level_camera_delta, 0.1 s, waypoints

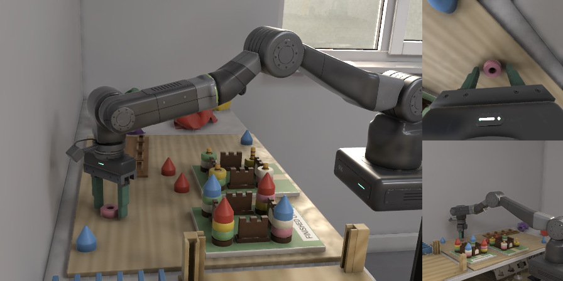R -196 488 1014, 0 100 0, -82 0 57, 62. Base. Camera 1339, 1 31 95, 100 -4 0

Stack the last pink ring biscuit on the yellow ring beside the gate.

R500503500500500500500 B500500500
